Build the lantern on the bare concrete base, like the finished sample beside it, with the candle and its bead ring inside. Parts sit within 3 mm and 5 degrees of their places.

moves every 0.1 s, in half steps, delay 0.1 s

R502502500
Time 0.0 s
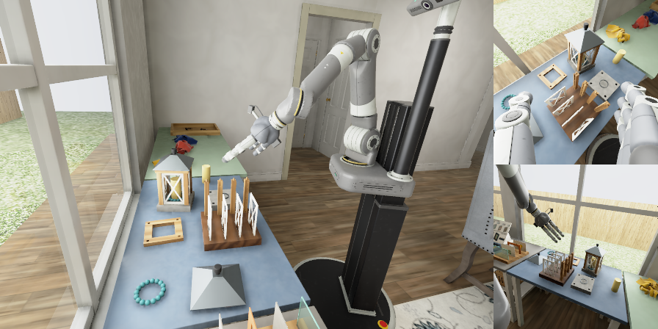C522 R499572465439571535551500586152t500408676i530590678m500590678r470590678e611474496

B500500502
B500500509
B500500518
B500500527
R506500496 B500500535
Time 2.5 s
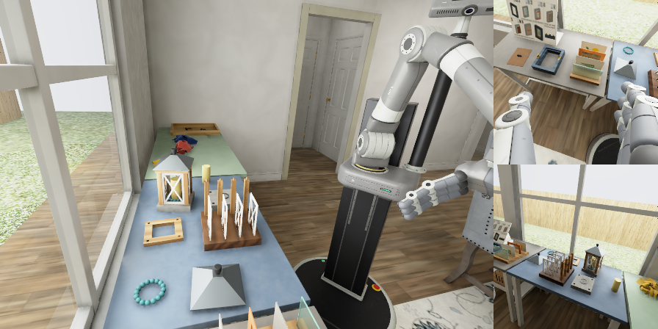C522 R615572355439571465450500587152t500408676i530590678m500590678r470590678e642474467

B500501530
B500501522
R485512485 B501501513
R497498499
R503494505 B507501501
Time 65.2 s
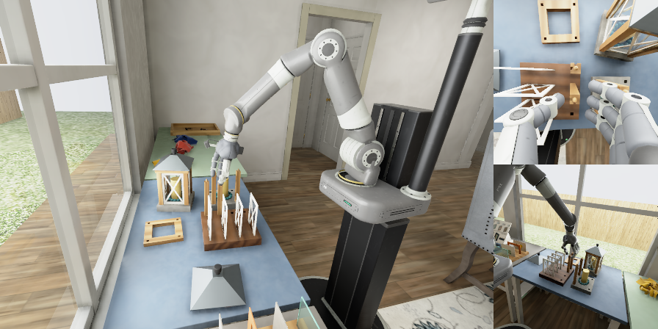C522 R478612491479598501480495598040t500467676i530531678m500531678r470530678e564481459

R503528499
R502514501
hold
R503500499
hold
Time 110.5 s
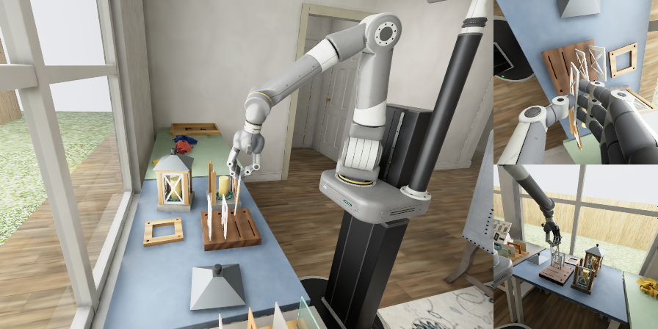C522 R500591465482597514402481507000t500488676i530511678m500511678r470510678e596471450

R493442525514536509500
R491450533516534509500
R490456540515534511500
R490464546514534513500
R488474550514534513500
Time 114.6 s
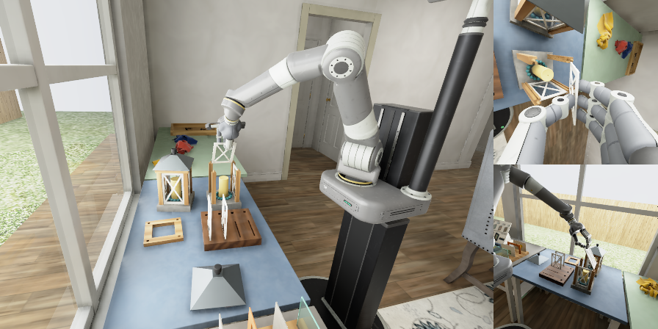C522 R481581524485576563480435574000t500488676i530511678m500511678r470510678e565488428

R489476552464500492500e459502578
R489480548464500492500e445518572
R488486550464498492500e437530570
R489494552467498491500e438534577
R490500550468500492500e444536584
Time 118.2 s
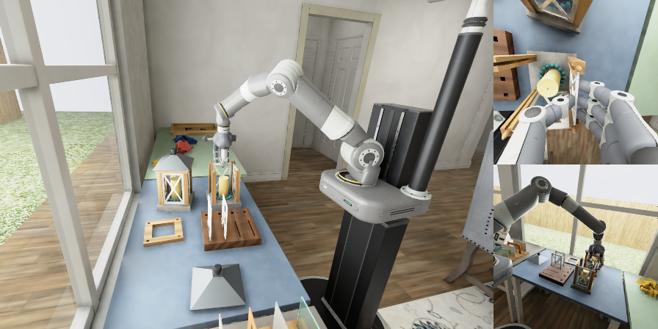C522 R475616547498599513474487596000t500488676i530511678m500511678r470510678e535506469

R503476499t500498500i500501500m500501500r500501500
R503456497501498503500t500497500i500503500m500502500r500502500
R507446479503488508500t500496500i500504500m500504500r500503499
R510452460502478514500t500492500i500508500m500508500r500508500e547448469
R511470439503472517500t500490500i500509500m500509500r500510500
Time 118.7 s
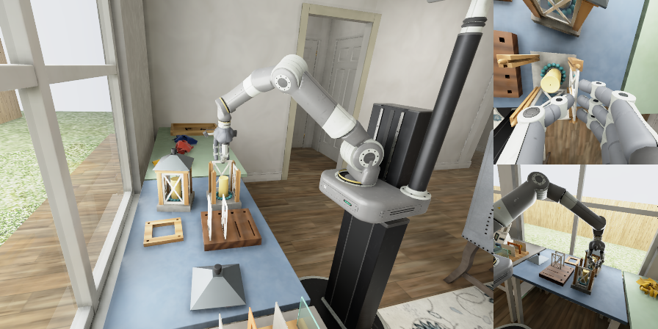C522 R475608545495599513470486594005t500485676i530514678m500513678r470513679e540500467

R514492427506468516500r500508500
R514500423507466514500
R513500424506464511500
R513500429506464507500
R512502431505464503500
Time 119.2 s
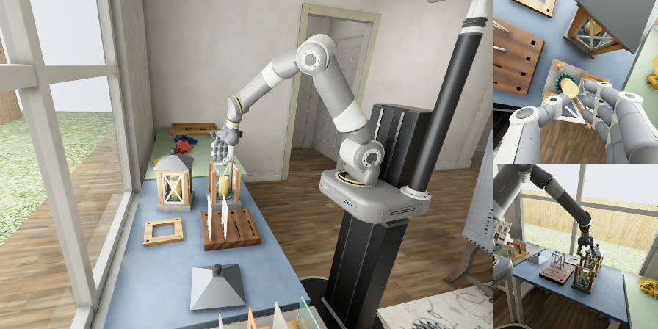C522 R478604526476596514446475580023t500476676i530523678m500522678r470523678e557485460

R510502430506464501500
R510500432507462499500
R510500432505462498500
R509500434503464497500
R510502434504464495500
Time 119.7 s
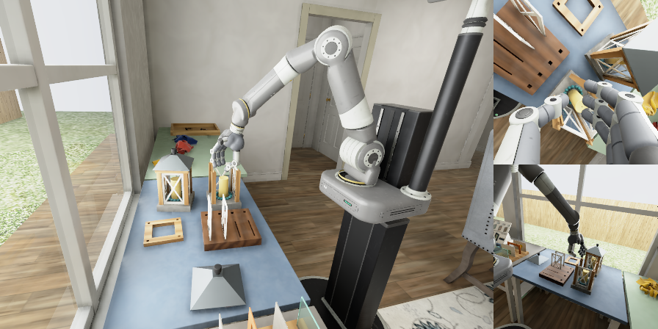C522 R480604506471595510421470554024t500475676i530523678m500522678r470523678e569479457

R511502433507462494500
R510500432505464494500
R510500430503464493500
R510502432503464493500
R509502427502464492500
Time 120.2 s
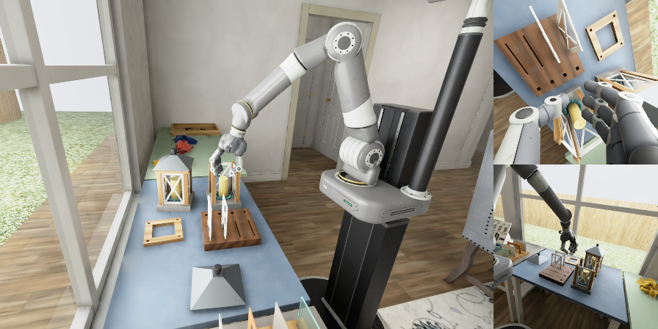C522 R482604488473596505406473521024t500475676i530523678m500522678r470523678e575476455

R510504425502464490500
R510510421501464487500
R508522425499466488500
R507534433499470488500
R506540454499480493500
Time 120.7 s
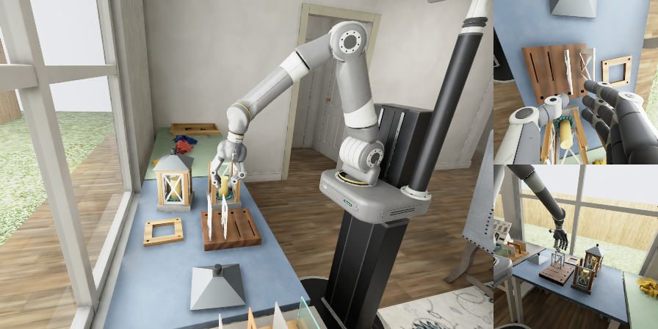C522 R484607467482598499402482487024t500475676i530523678m500522678r470523678e574477452

R505538476499490497500
R505524494
R504508500498500499500
R502500501
hold
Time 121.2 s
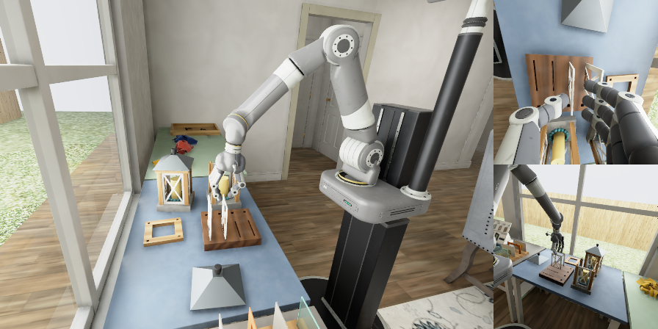C522 R485614460486599497404486478024t500475676i530523678m500522678r470523678e569479450

hold
hold
R504516502
R505534503501500503500
R504540502e472516489
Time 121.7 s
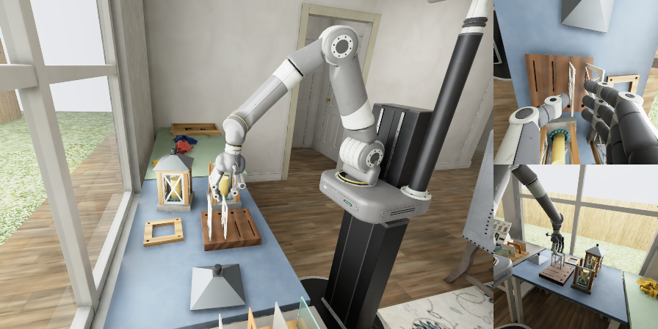C522 R485616460486599497404486478024t500475676i530523678m500522678r470523678e568480450

R504532500499500502500e474516490
R504518500
hold
hold
hold
hold
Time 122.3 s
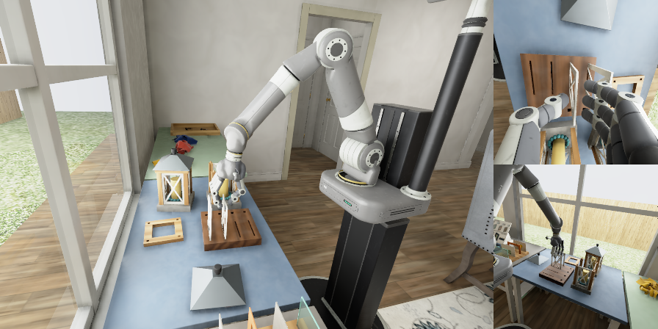C522 R486622460485599497404485478024t500475676i530523678m500522678r470523678e564482449

Rt500511500i500490500m500491501r500490500
Rt500514498i500491500m500491500r500491500
Rt500513499i500491500m500490500r500491500
Ri500494499m500494499r500494499
hold
Rm500496499
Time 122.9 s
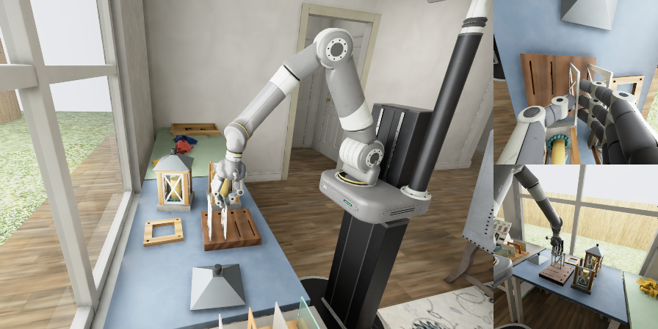C522 R486622460485599497404485478002t500488675i530513678m500513679r470513678e564482449

Rt500504498i500496499m500495498r500496499
Rt500505498i500494499m500494498r500494499
Rt500507497i500493499m500493497r500493499
Rt500508496i500493499m500493497r500493499
Rt500510496i500493498m500493497r500493498
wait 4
R500502500
hold
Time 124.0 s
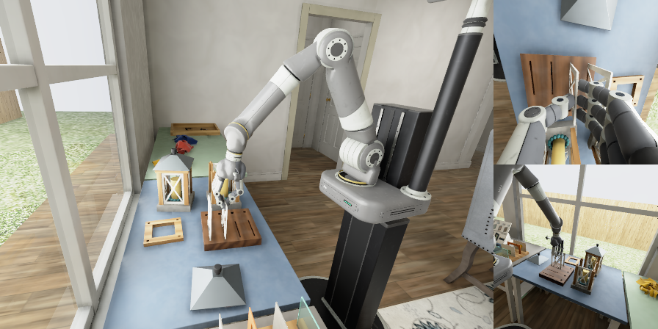C522 R485622460485599497404485478000t500488676i530510679m500510678r470510679e565482449

hold
hold
R504486500
R503470499
R503462499
R502458501
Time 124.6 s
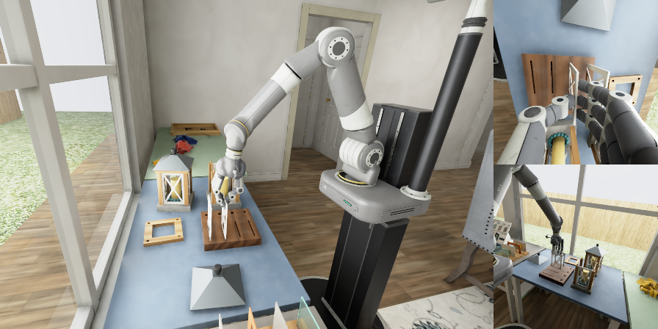C522 R485619460485599496404485478000t500487676i530510679m500510678r470510679e567481449

R502444501500500504500
R504428502498500508500
R505412503499500513500
R504402506498500514500
R505400518497500516500
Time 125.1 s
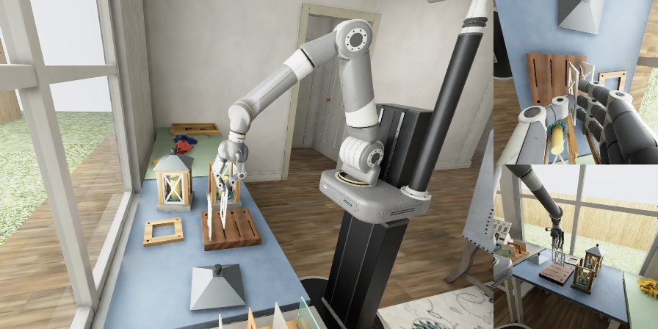C522 R485601460479598496405478478000t500487676i530510679m500510678r470510679e581474453

R508406535497500516500
R509420557496498518500
R507436576495498520500
R509458590497500521500
R510474597497500521500
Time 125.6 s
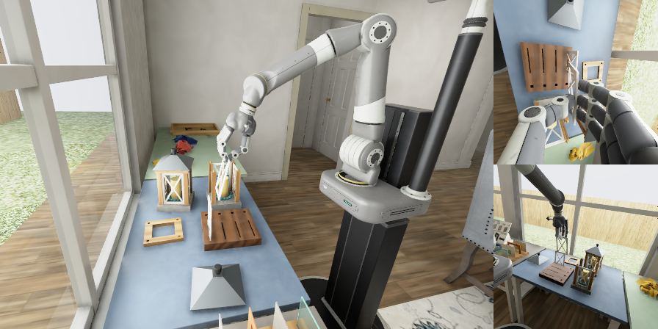C522 R486577473462592492410462478000t500487676i530510679m500510678r470510679e601469463

R510484602497500521500
R510488604497500521500
R511490604497500521500
R511490604498500519500
R509490604498500519500
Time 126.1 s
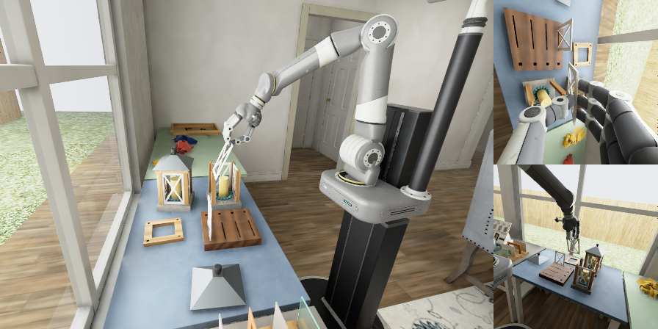C522 R488571501445583489420444480000t500487676i530510679m500510678r470510679e605469467

R508494603498498519500
R509506599499498517500
R510516588499500513500
R508526563499500511500
R506530540501500507500
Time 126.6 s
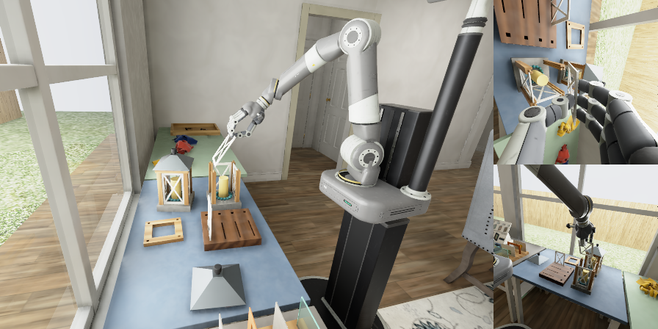C522 R490571528433573487429432481000t500487676i530510679m500510678r470510679e590472469

R504528520
R505522504501500503500
R504516495
R503510495
hold
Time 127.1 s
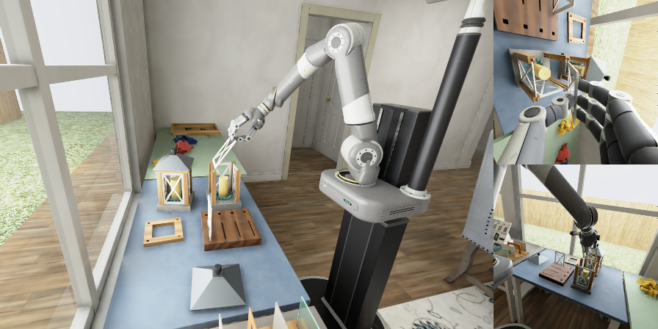C522 R490578535431571486432429481000t500487676i530510679m500510678r470510679e582474472

hold
hold
hold
hold
hold
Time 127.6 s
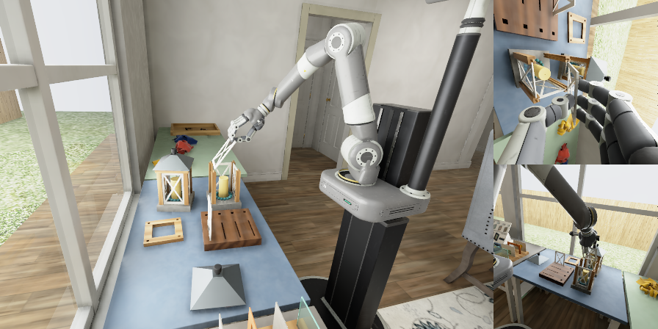C522 R490578534431571487432429481000t500487676i530510679m500510678r470510679e582474472

hold
hold
hold
hold
R506502505
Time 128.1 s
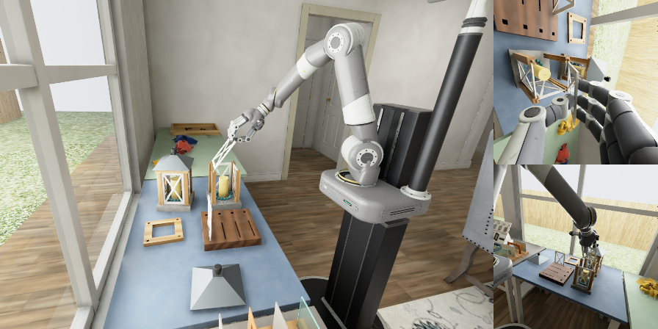C522 R490578533431571487432430481000t500487676i530510679m500510678r470510679e581474472

R506500505
hold
hold
hold
R500504491
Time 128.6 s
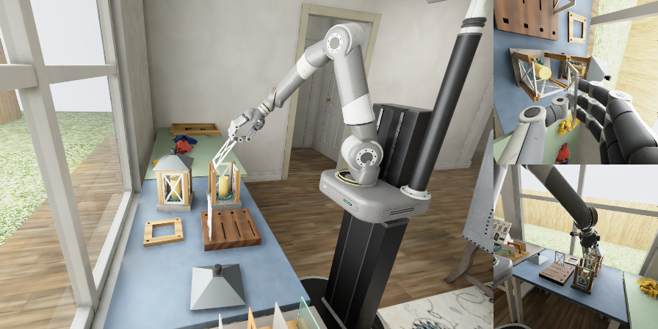C522 R490578535431571487432429481000t500487676i530510679m500510678r470510679e581474473

R497508488500502500500
R496508489
R496508494500500500500
R498508495e474508499
R499506497
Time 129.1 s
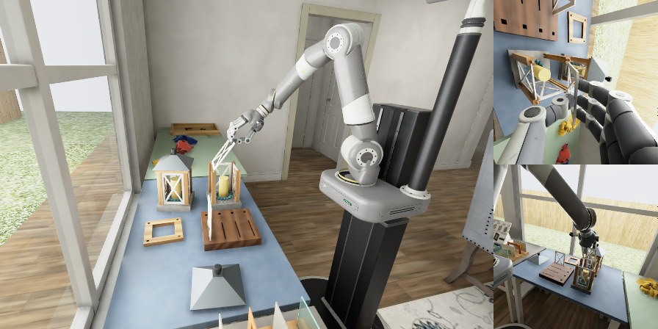C522 R489580533431571487431430481000t500487676i530510679m500510678r470510679e581475472

R502504496
R505502498
R502502505496498500500
R496502514493494497500
R479494508497496483500
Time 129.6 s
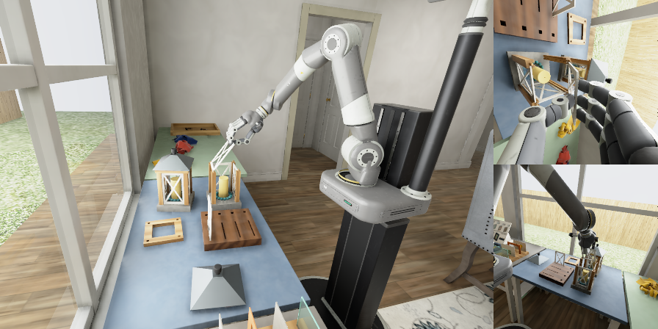C522 R488581532431571485432429482000t500487676i530510679m500510678r470510679e577476472

R463480494504498471500
R455472484511500466500
R450474475512500464500
R447480471512500464500
R446486473510500465500
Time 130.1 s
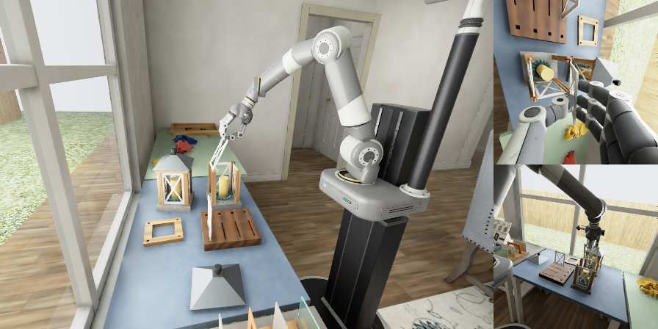C522 R479577533451586487416450478000t500487676i530510679m500510678r470510679e569479467

R447492480509500467500e407558486
R452502489508500468500
R464510497507500475500
R479518503503500484500
R491514509501500494500
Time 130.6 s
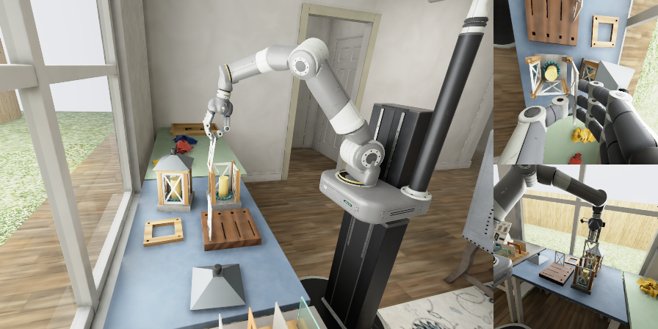C522 R465575527480598496405480475000t500487676i530510679m500510678r470510679e550491462

R503502503501500498500
R506498496
hold
hold
hold
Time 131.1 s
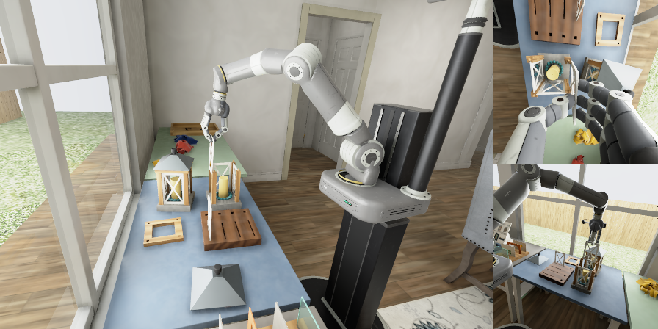C522 R464576528484599496405484475000t500487676i530510679m500510678r470510679e547494463

R505484504
R503468499
R503462497
R503466499
R502482501
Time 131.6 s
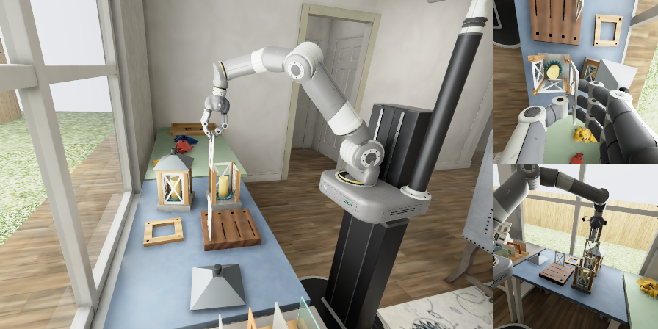C522 R464571528484599496405483475000t500487676i530510679m500510678r470510679e548492463

hold
R503500499
hold
hold
hold
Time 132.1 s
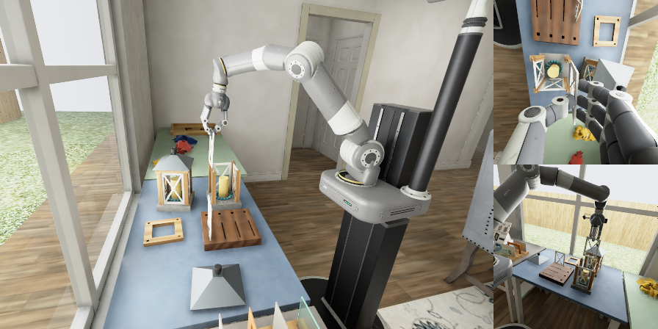C522 R464568528484599496405483475000t500487676i530510679m500510678r470510679e548492464

R502500496
R503500495
hold
hold
hold
R516502503498500508500
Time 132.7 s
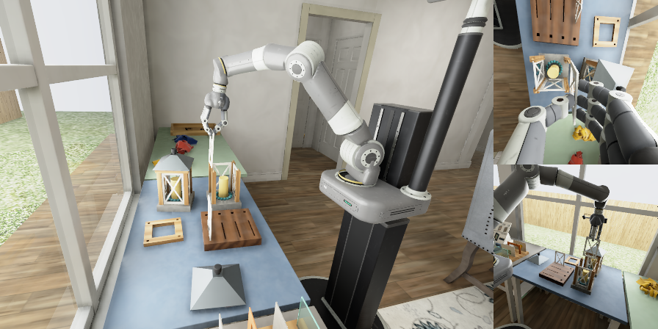C522 R464568528484599496405483475000t500487676i530510679m500510678r470510679e549492463

R528502506498502514500
R538502509497502516500
R536504508499500517500
R532506508499500517500e534478494
R534506507497502516500
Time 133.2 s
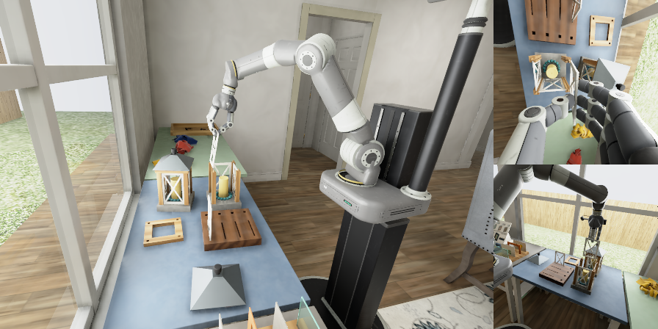C522 R470569530472596495407472476000t500487676i530510679m500510678r470510679e558485463

R534508507497502516500
R533508509499500517500
R533508509500500515500
R534510507498502514500
R534512507497502516500
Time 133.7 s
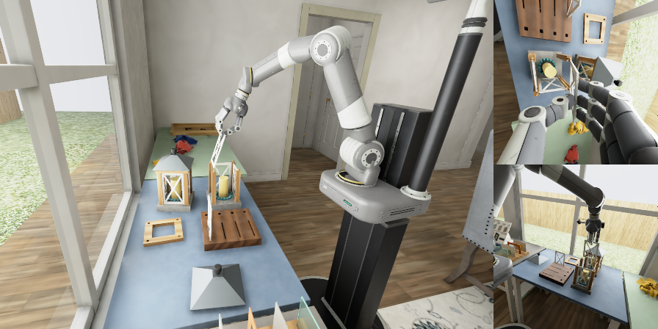C522 R478571532458590493413457477000t500487676i530510679m500510678r470510679e569479464

R532512506499500517500
R531514505499500517500
R529516504497500516500
R527516504497502516500
R525516503499502517500
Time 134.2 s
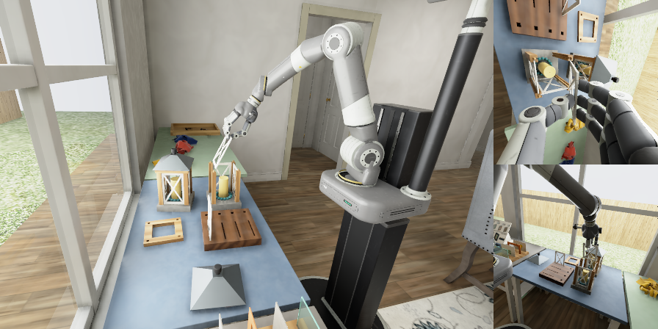C522 R486575533444582492420443479000t500487676i530510679m500510678r470510679e579475468

R524516500500500515500
R522514501499500513500
R513508500498500508500
hold
hold
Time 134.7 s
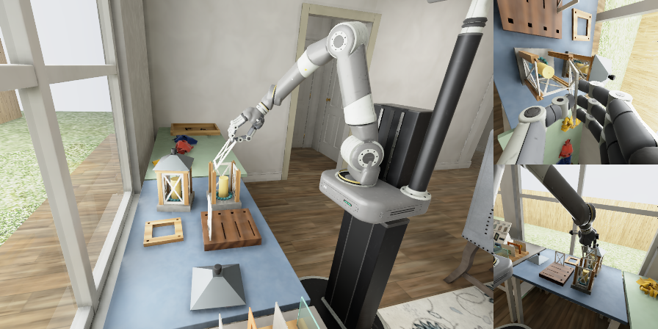C522 R490578534434574491428433480000t500487676i530510679m500510678r470510679e583474470

hold
hold
hold
R500506500498500504500
R498510499499500506500
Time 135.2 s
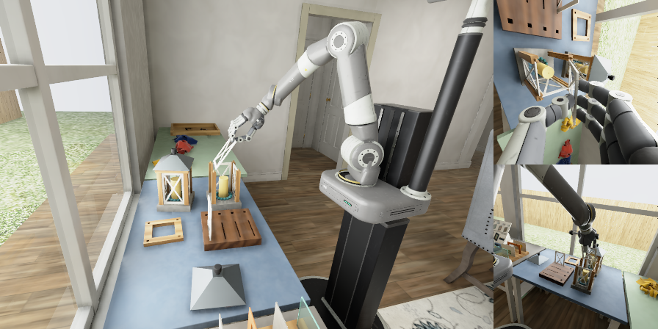C522 R490578534434574491428433480000t500487676i530510679m500510678r470510679e583474470

R496512498
R497508497
R497508497
R499506497
R502504496
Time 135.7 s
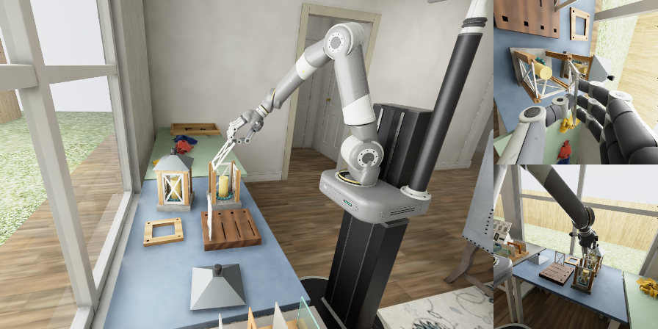C522 R489580533432573491430432481000t500487676i530510679m500510678r470510679e580474471

R504502495
R501504503496498500500
R493502510493494497500
R478492505499496484500
R465480495504498471500
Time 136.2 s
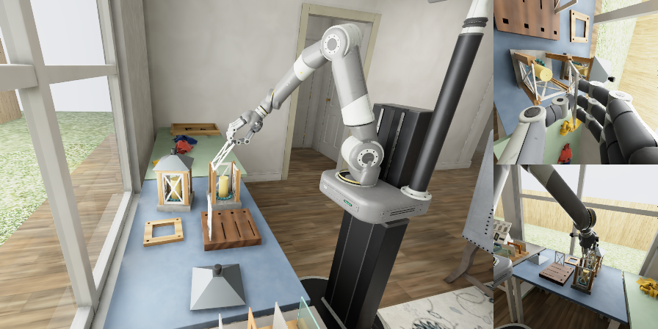C522 R488581534433573487429432481000t500488676i530510679m500510678r470510679e577476472

R457472484510500465500
R450476479512500464500e440524459
R447480476511500466500e423536462
R446486475510500465500
R448492478509500467500
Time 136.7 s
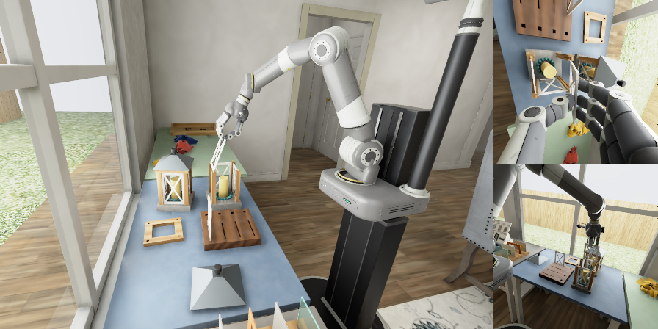C522 R476576533459591493412458477000t500487676i530510679m500510678r470510679e565480463

R453500483510500469500
R465506490506500477500
R478512501505500485500
R494510513502500492500
hold
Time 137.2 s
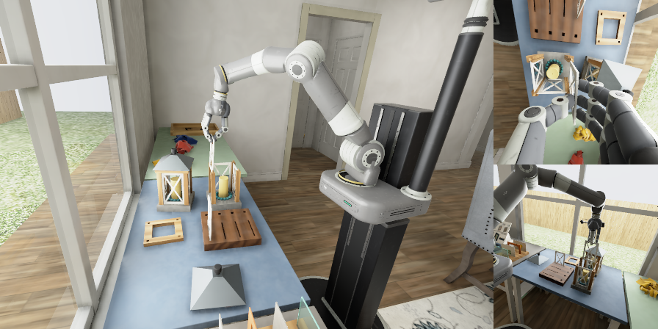C522 R464576527484599500405485474000t500488676i530510679m500510678r470510679e547493460

hold
hold
hold
hold
R503500499
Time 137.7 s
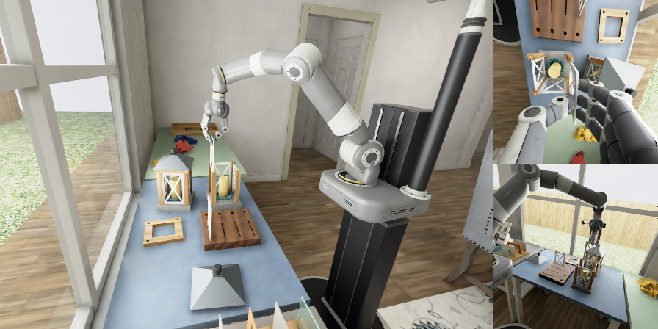C522 R464577529485599500404486475000t500488676i530510679m500510678r470510679e546494461

R504500502
hold
hold
R504520495
R503542497501502498500
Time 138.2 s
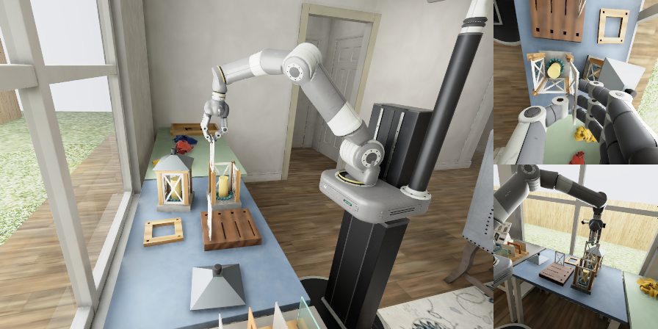C522 R464577528485599500404486474000t500488676i530510679m500510678r470510679e546494461

R503560499
R503570499
R504574500e472528494
R504578500
R503578499
